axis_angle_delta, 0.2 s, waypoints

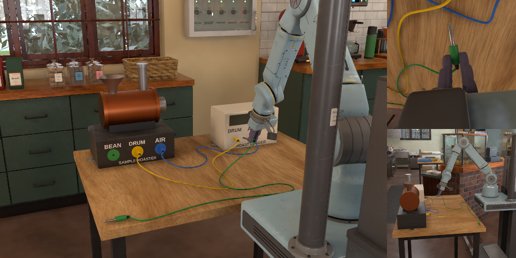R 542 -26 888, 37 7 -93, 24 -97 2, 12. Camera -625 671 1344, 88 -36 -30, -38 -93 0

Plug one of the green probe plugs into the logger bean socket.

position: 4.7 -9.7 -1.4; rotation: 0.13 -0.26 -0.96 12.7; gripper: 0.0
